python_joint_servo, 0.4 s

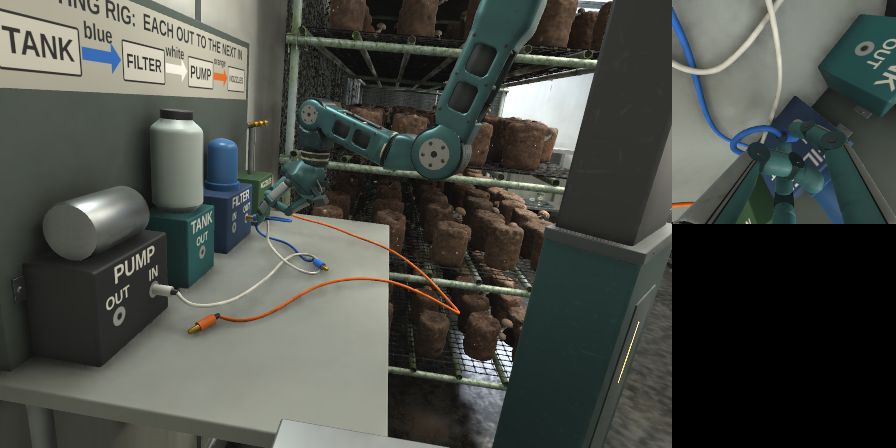R joints -18 9 98 0 -106 -33, 471 180 82, 41 50 -76, 48 59 65, 22, tips 0 30 106, 13 8 155, -11 7 154. Torso joints 811. Base. Camera -246 669 333, 69 -67 -28, -68 -73 9
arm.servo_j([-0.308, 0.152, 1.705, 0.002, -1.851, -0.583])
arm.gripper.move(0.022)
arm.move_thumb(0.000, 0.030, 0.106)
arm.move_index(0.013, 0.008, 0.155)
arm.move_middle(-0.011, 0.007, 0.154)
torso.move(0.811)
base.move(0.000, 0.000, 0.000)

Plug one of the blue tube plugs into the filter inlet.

arm.servo_j([-0.306, 0.157, 1.699, 0.002, -1.853, -0.464])
arm.gripper.move(0.007)
arm.move_thumb(0.000, 0.029, 0.106)
arm.move_index(-0.008, -0.004, 0.143)
arm.move_middle(0.010, -0.007, 0.139)
